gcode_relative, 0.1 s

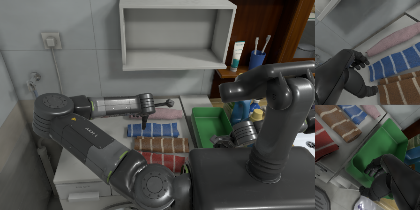R 348 -71 54, -13 -2 -99, 98 13 -13, 35, tips 15 22 124, 21 72 126, 4 72 125, -13 73 121, -28 74 110. L 502 250 133, 14 2 -99, -97 -19 -14, 60, tips 15 -10 125, 21 -85 126, 4 -85 126, -13 -85 122, -27 -86 109. Base. Camera -301 249 786, 81 -7 -58, -6 -100 3

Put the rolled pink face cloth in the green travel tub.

T1 G91 G1 X0.1 Y-0.2 Z2.0 A0.0 B0.0 C0.0 S36.4
T1 M100 (thumb) 0.0 -2.2 0.3
T1 M100 (index) 0.0 2.8 0.8
T1 M100 (middle) 0.0 3.0 0.0
T1 M100 (ring) 0.2 2.5 0.2
T1 M100 (little) 0.0 2.9 0.0
T2 G91 G1 X0.6 Y0.3 Z-0.2 A0.0 B0.0 C0.0 S61.5
T2 M100 (thumb) 0.0 2.9 0.0
T2 M100 (index) 0.0 -2.6 -0.2
T2 M100 (middle) 0.0 -2.5 -0.2
T2 M100 (ring) 0.0 -2.4 0.0
T2 M100 (little) 0.5 -0.9 0.0
